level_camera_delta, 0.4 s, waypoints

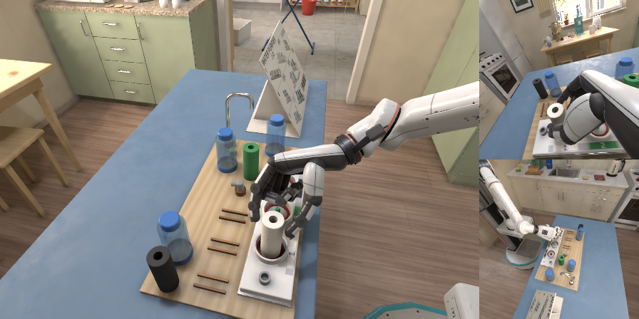R 59 470 345, -39 65 -65, -86 -1 50, 33, tips 21 29 176, 21 105 178, 9 62 104, -14 59 89, -30 55 83. Base. Camera 606, -1 66 75, 100 2 0

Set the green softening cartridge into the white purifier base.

R502492505500500500510t500492500i500507500m500500501r500499504l501500501 B500500500
